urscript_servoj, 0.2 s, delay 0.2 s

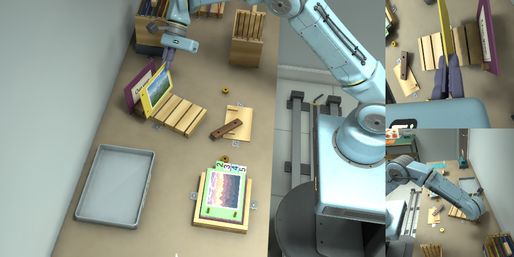R joints 16 45 -7 77 26 91 45, 662 -70 946, 16 71 -69, 91 -37 -17, 2. Torso joints 444. Camera 474 866 1859, 7 -62 -78, -99 -14 3
servoj([0.2758, 0.7863, -0.1262, 1.3466, 0.4558, 1.5897, 0.7935])
rq_move(249)
set_torso([0.444])

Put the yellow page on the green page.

servoj([0.1907, 0.7507, -0.1264, 1.3774, 0.2890, 1.7954, 0.9637])
rq_move(255)
